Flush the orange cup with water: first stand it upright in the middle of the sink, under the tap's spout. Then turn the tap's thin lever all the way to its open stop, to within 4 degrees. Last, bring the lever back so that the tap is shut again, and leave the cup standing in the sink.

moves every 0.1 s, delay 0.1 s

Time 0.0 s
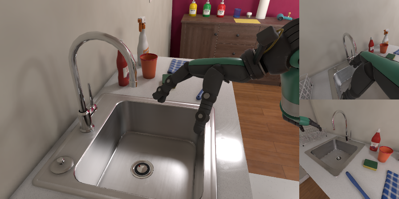C533 R514570348443575466446498584119t521486652i530630654m506630655

hold
R501500507500501500500
R501501518500503499500
R502503530500504499500
R502504539501505499500
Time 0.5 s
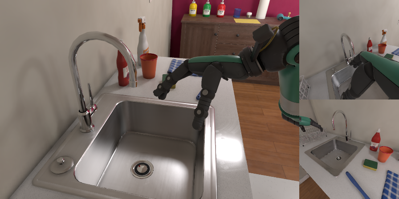C533 R515571355443575468449498586119t521486652i530630654m506630655

R502503545501507498500
R502504549501508498500
R502504551501507498500
R502505552501507498500
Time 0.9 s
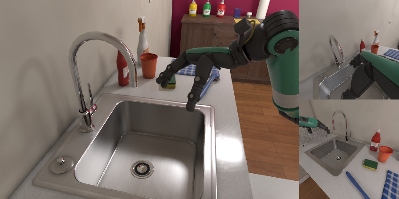C533 R516573377442577474458499591119t521486652i530630654m506630655

R501505552501508498500
R500504552501508498500
R499504552501508498500
R498504552501508498500
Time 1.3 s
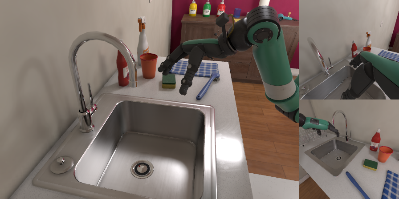C533 R516575400442579481468499595119t521486652i530630654m506630655

R498504551501507498500
R498504551501507498500
R497504552502508498500
R496504552502508498500
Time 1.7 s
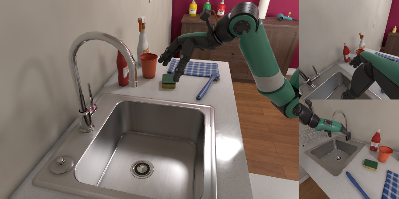C533 R515577423443581488478499598119t521486652i530630654m506630655

R496504551501507498500
R497504552501508498500
R496504552502508498500
R496504551502507499500
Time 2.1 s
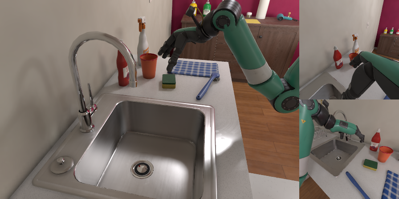C533 R513579446445583494489499599119t521486652i530630654m506630655

R496505551501507499500
R496505552501507498500
R495504552501508498500
R495504551501508498500
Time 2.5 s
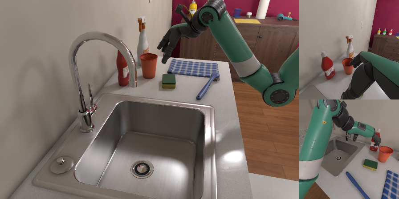C533 R512581470447585500499499600119t521486652i530630654m506630655

R495504549502507498500
R495504546502506499500
R496504542501506499500
R496503537501506499500
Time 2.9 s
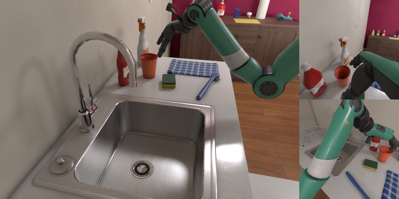C533 R510583490449586506508498600119t521486652i530630654m506630655

R496503531501505499500
R497502525501503499500
R498501516501502500500
R499500506
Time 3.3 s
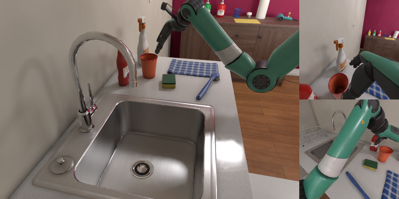C533 R509584502451587509513497599119t521486652i530630654m506630655

hold
hold
R499502499
R494509500
R489517500
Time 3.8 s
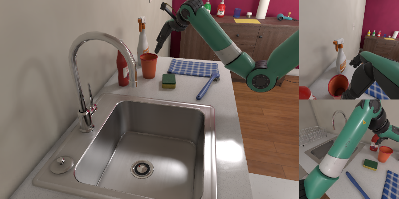C533 R509585502451586510514497599119t521486652i530630654m506630655

R486524501500501500500
R484528501
R484527501
R487524501t500502501i500498501m500497500
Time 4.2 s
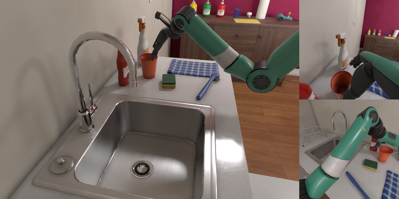C533 R502596502451587510514497599119t521486652i530630654m506630655

R490519502t500505501i500495501m500495500
R491515502t500507501i500493501m500493500
R494509501t500510501i500490500m500489500
R498504500t500513500i500489500m500488500
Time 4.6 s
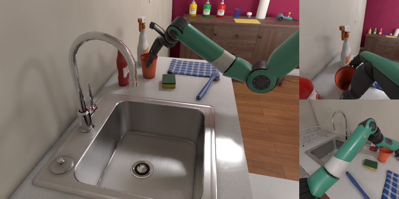C533 R498604503451587510514497599110t522493653i530623655m506624654

R500501500t500512500i500489500m500488500
Rt500511500i500489500m500488500
Rt500512500i500489500m500488500
Rt499500500i500501500m500488500
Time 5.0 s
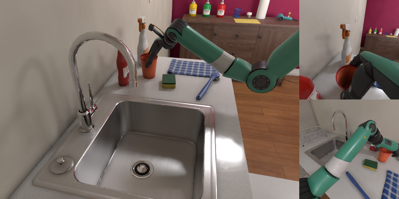C533 R497605503451587510514497599082t522506653i530609655m506608654

Rt500504500i500499500m500502500
Rt500509500i500497500m500502499
Rt501515500i500493500m500501499
Rt501512500
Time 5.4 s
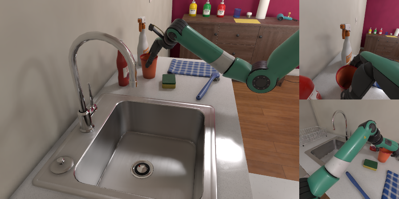C533 R497605503451587510514497599080t521508653i530609655m506608654

Rt501512500i500491500m500495500
R500499500
R500495500t501512500m500495500
R500489499
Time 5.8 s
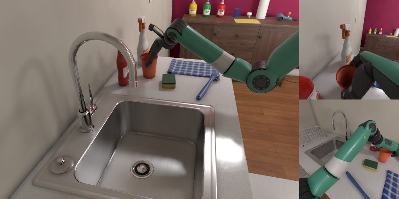C533 R497604503451586510514497599078t521509653i530608655m506606654

R500483497
R499480496
R499481494
R499485493
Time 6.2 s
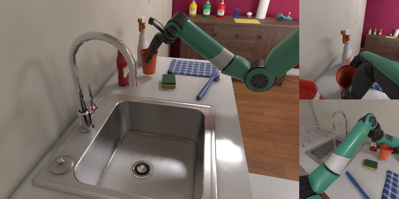C533 R497596501451586510514497599078t521509653i530608655m506606654

R500492495
hold
R500500500
hold
R500499498
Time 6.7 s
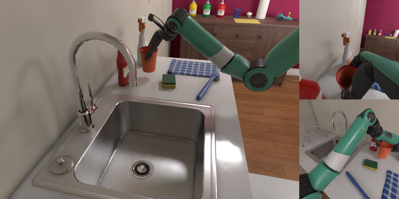C533 R497594500451587510514497599078t521509653i530608655m506606654

R500495489500499500500
R499491479500498500500
R499488469500496500500
R498487461500495500500
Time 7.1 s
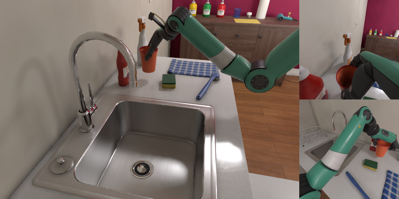C533 R497591492450586509511497599078t521509653i530608655m506606654

R498487454500495500500
R497489450500494499500
R498493448500494499500
R498498448499494500500
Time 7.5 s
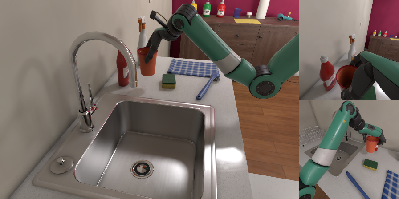C533 R496586470450587505503496600078t521509653i530608655m506606654

R497504448499494500500
R497508449499494500500
R497512449500494500500
R497515450500494500500
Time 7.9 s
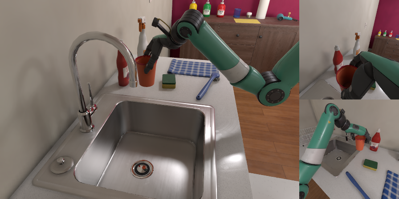C533 R495589447450586501494496600078t521509653i530608655m506606654

R497518451499494500500
R497521452499494500500
R497524454499494500500
R497527456499494500500
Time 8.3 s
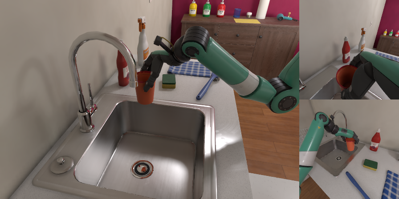C533 R493599426450586496486496599078t521509653i530608655m506606654

R497530457500495500500
R497531458500495500500
R498534460499495500500
R499535462499495500500
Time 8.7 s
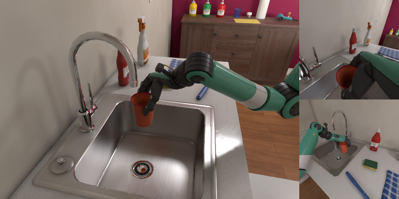C533 R492613407450587493479496598078t521509653i530608655m506606654

R498535465499495500500
R498536468499495500500
R499535472500496500500
R500533477500497500500
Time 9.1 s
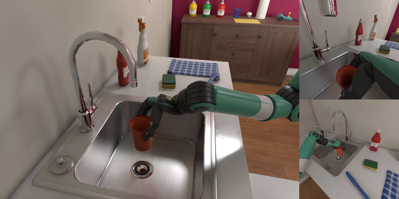C533 R492629393451587490472496596078t521509653i530608655m506606654

R499531483499497500500
R499528488
R500524492
R500521495500499500500
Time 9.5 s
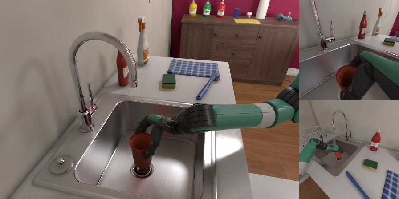C533 R491641387451587488470497595078t521509653i530608655m506606654

R500517498
R500513500t501509500i499494500m500497500
R500508500t500503500i500498500m500499500
R500504500t500499500i500501500m500501500
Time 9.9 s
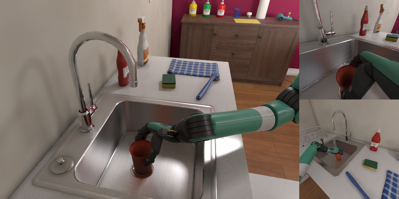C533 R491647386452587488469496595078t522509653i530608654m506606654

Rt500499500i500501500
Rt500498500i500502500m500502500
Rt500498500i500502500m500503500
Rt500495500i500505500m500507500
Rt500490500i500510500m500511500
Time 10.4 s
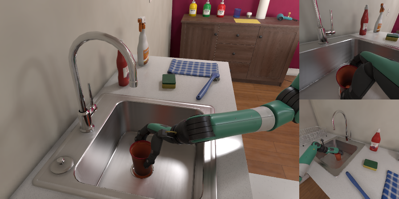C533 R491648386452587488469497595086t522505653i530612654m506611654

Rt500489500i500510500m500511500
hold
hold
R504492501
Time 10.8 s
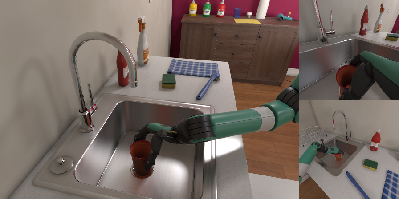C533 R491648386452587488469497595108t521494653i530622654m506622654

R508483503
R511475505500499500500
R510468507500498500500
R508460510500497500500
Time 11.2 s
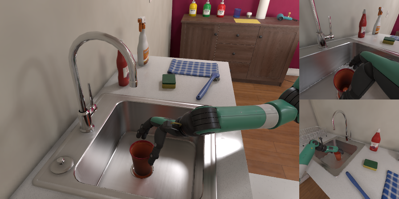C533 R495637388451586487468497595108t521494653i530622654m506622654

R505455512500496500500t500503500i500497500m500497500
R500451514501494501500t500508500i500491500m500492500
R495451516501493501500t500512500i500488500m500488500
R490452517501492501500t500511500i500488500m500488500
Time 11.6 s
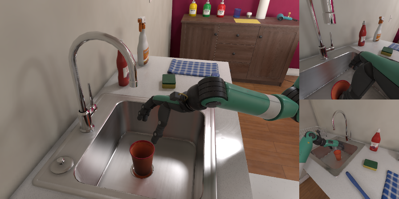C533 R496616394452586483460496592092t522502653i530614655m506614654

R485454518501491502500t500511500i500488500m500488500
R479457520501490502500t500511500i500488500m500488500
R474460521502489502500t500510500i500488500m500488500
R469463521503488502500t500510500i500488500m500488500
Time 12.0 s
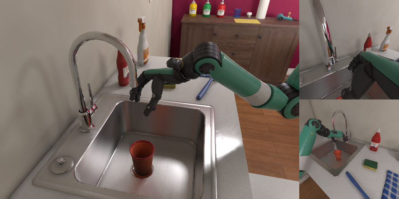C533 R487597402453585477446493584063t522515653i530598655m506599655

R466467520503488503500t500509500i500490500m500490500
R462470521503487504500t500509500i500495500m500495500
R460473520503486504500t500499500m500499500
R458477519503486503500t500503499i500496499m500497499
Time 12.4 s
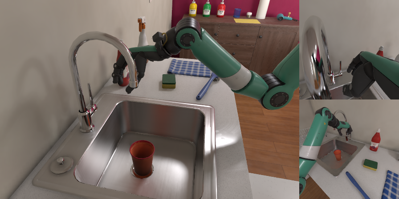C533 R471584411455585472431487571045t522524653i530589655m506590655

R458482517504485504500t500503500i500499500m500498500
R463489513503485504500t500504500i500499500m500499500
R469497508503486503500t500507499i500496500m500498500
R474503504503488503500t500501500i500501500m501500500
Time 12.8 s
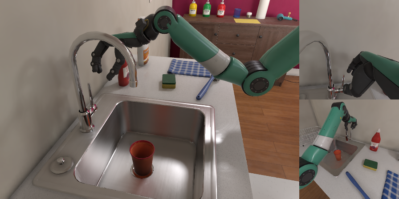C533 R455578417459585467417480553040t522527653i530587654m506588654

R479506501502490503500i500501500m500501500
R484507500501492502500m500501500
R488507499501493501500i500501500
R494506498
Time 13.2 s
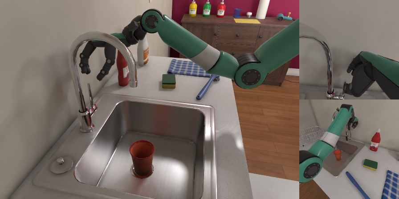C533 R447581417462585464411477540040t522528653i530588654m506588654

R499502499500499501500
hold
hold
R498508498t500503500i500498500m500498500
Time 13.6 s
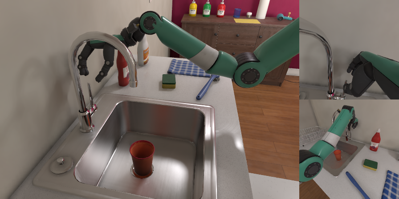C533 R447581417461585464411476539041t522527653i530588654m506588654

R495516497t500505500i500496500m500495500
R495520496i500496500
R496519496i500499500m500499500
R496518496t501511498i500493499m500497499
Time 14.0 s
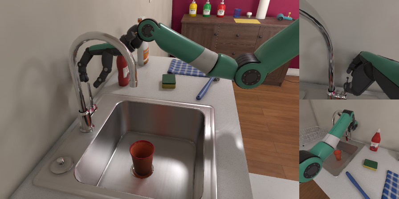C533 R445589415461585463411476539032t522532653i530585654m506584654

R497514497t500503500i500496500m500495500
R498509498t499503500i500496500m500496500
R499505499t499500501i500497501m500496501
Rt499502500i500496500m500496500
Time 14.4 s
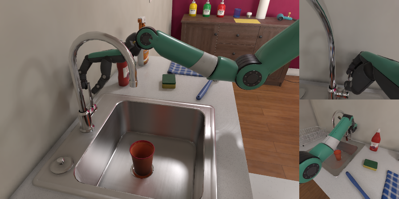C533 R444593414461585463411476539022t521537653i530580654m506580654

Rt500503500i500496500m500495500
Rt500504500i500495500m500495500
Rt500504500i500496500m500495500
Rt500504500i500495500m500495500
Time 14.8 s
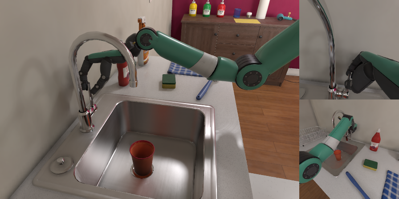C533 R444594414461585464411476539012t521541653i530574655m506573655

Rt500504500i500495500m500495500
Rt500504500i500495500m500495500
R501500500t500499500i500495500m500495500
R504501499500500502500t500505499i500496499m500499500
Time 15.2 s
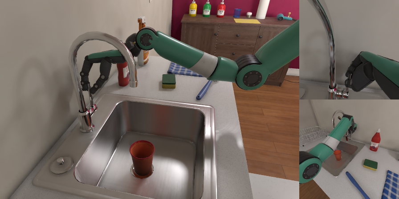C533 R444593414461585464411476539005t521543654i530570655m506567655

R507501498501500505500t501516495i499489496m500497498
R511502497502500507500t503526490i499481492m500494496
R514503497502500508500t503527489i499478490m500492495
R516504497502500509500t503526489i499477490m501491496
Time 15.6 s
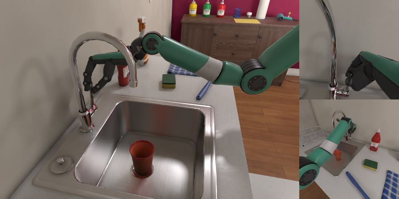C533 R448594413453581466414467539000t522548652i531570655m505566654

R516504497502500509500
R515506497502500509500
R515507496502499509500m501490495
R515508496501499509500
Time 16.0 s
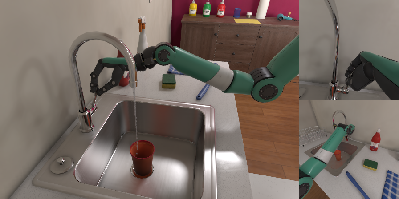C533 R453596412442575469420454537000t522549652i532569655m506568654

R514509496501499508500
R514510496501499508500
R513511497501500507500i497479491m501487494
R511510497500500505500
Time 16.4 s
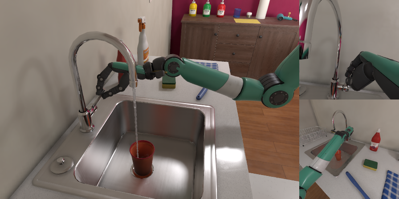C533 R457598411433568471427442536000t521549652i531569655m506569655

R508509498500499504500
Rm501488494
R504506500
Rt504523490m502485492
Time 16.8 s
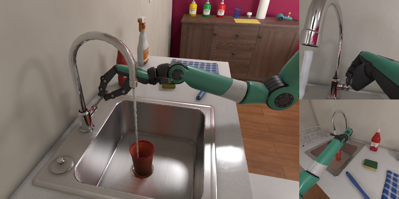C533 R458599411429565472430438535000t520550652i529571655m504570655

hold
hold
R500502501498499495500
R496499501497499492500
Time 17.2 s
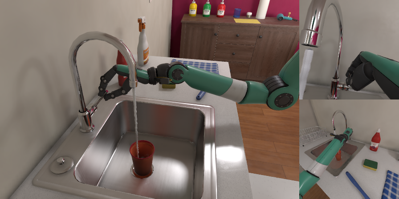C533 R458599411431566471428440535000t521549652i529570655m505569655

R493496502497499491500
R490494503497500491500
R487492504497500491500t505529489i501483493m501488494
R486492504497500491500
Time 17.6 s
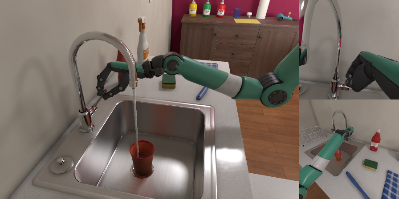C533 R455597411440574469421451537001t520545653i529565654m505567654

R485493505497500491500
R485494505498500491500i498487494
R485495505498500491500
R485496505497500492500
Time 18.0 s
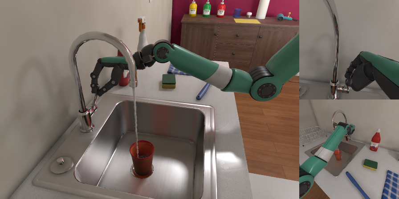C533 R450595412450580466415464538000t521547652i531565654m504566653

R484497505497500492500
R484497505498500492500
R484499505498500492500
R486499505498501493500
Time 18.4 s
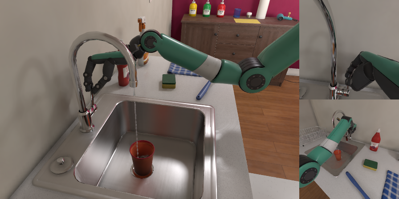C533 R445594414462585463411476539000t522547653i531566654m505564653

R488500504498501495500
R490500504499500497500i498485493m502493496
Rt499530487i499490495m502494497
R496499505500501500500t496528488i499489495m501497499
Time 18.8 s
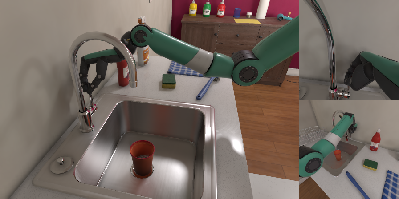C533 R442594414467586462409483539000t528546653i529559651m506561651

hold
Rt494528487
Rt496522491i500492496m500498499
R498498505t498507498i500498499m500499500
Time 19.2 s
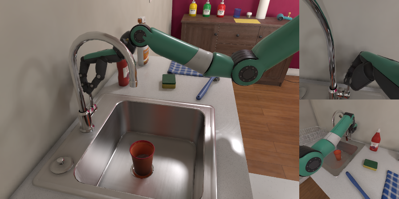C533 R442594414467586462410483540000t528546653i529559651m506561651

R499497505t500499500i500501500m500501500
R499496504t500499500i500502500
R500496503t499500500i500503500m500502500
R502497502t499500499i500503500m500503500
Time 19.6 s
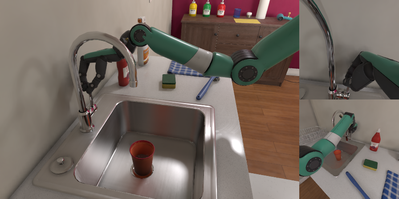C533 R442593414467586462410483540000t529542654i529561652m506562651

R504498501t498497499i500508501m500508501
R504499501t494490499i500516502m500515502
R504497501t493496499i501511502m500507502
R504491501t495495500i501511502m500509502
